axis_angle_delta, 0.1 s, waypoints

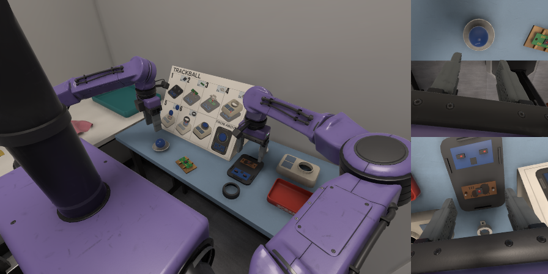R 531 -71 871, 0 0 -100, 6 100 0, 74. L 412 289 932, 0 0 -100, -23 -97 0, 54. Base. Camera 15 -242 1348, 65 46 -61, 57 -82 -2

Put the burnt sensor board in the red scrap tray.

right position: 0.0 0.0 -2.2; rotation: 0.03 -0.21 0.98 0.6
left rotation: 0.04 -0.99 0.12 0.7
base: 0.1 0.0 0.0
